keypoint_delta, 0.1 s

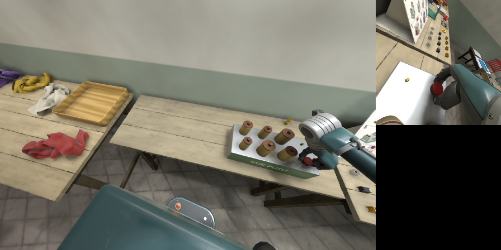R 505 522 179, 0 100 0, 87 0 -50, 31, tips 9 24 124, 25 68 126, 7 71 125, -11 43 56, -22 41 51. Base. Camera 619, 0 82 57, 100 0 0

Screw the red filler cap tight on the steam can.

R500500500494500501502500497t501497500i499503499m500504500r500500500l500500500 B500500500
